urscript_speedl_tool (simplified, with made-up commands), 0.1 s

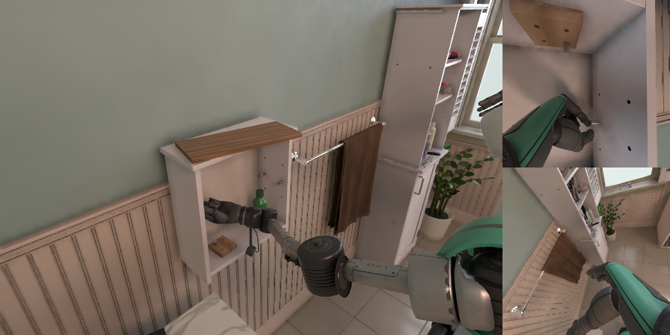R 720 275 944, -77 57 30, 58 42 70, 96, tips 15 -12 123, 21 106 124, 4 106 125, -13 107 122, -28 104 102. L -175 532 783, -81 -55 -19, 54 -58 -61, 0, tips 15 -37 124, 15 -60 126, 6 -44 75, -10 -40 66, -21 -39 59. Camera 704, -1 45 89, 100 2 0

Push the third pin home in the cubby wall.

right: speedl(in_tool([0.000, 0.000, -0.001, 0.00, 0.00, 0.00]), a=5)
right: rq_move(0)
right: set_thumb([0.000, 0.000, 0.000])
right: set_index([0.000, 0.000, 0.000])
right: set_middle([0.000, 0.000, 0.000])
right: set_ring([0.000, 0.000, 0.000])
right: set_little([0.000, 0.000, 0.000])
left: speedl(in_tool([0.023, 0.011, 0.013, 0.00, 0.00, 0.00]), a=5)
left: rq_move(255)
left: set_thumb([0.000, 0.000, 0.000])
left: set_index([0.001, 0.019, 0.002])
left: set_middle([0.000, 0.000, 0.000])
left: set_ring([0.000, 0.000, 0.000])
left: set_little([0.000, 0.000, 0.000])
